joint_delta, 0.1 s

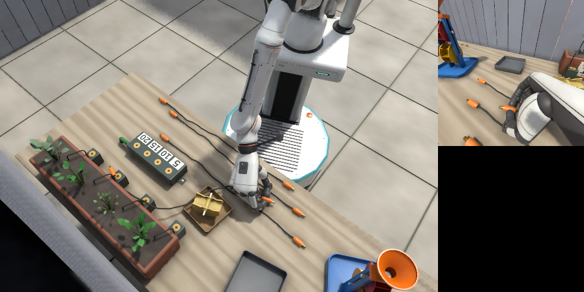R joints 15 51 109 -46 -39 79, 688 3 8, 11 52 -85, 98 -19 1, 0, tips 25 49 154, 27 78 157, 9 61 97, -14 57 87, -29 57 78. Torso joints 585. Base. Camera 1199 -40 1086, -53 -13 -83, -26 96 1

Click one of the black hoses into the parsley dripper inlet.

R500484507486505513499t500508497i500493497m500500496r499501496l500501497 B500500500
